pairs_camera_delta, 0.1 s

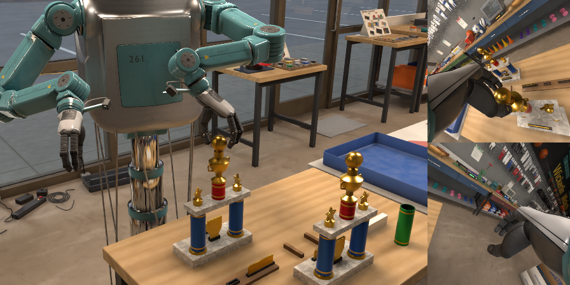R -331 54 1118, 10 99 4, 4 4 -100, 34, tips 15 22 124, 21 71 125, 4 72 125. L 15 -3 1225, -1 93 36, -95 -12 28, 48, tips 15 -15 125, 22 -78 125, 4 -78 125. Base. Camera 781, 1 -93 -36

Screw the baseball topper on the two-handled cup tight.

R: position x=+0 y=+0 z=+0 grip=+1 thumb thumb_x=+0 thumb_y=+0 thumb_z=+0 index index_x=+0 index_y=+0 index_z=+0 middle middle_x=+0 middle_y=+0 middle_z=+0 | L: position x=+0 y=+0 z=+0 rotation rx=+0.0 ry=+1.2 rz=+0.5 grip=-6 thumb thumb_x=+0 thumb_y=-5 thumb_z=+0 index index_x=-1 index_y=+4 index_z=+0 middle middle_x=+0 middle_y=+4 middle_z=+0 | base forward=+0 left=+0 turn_left=+0.0
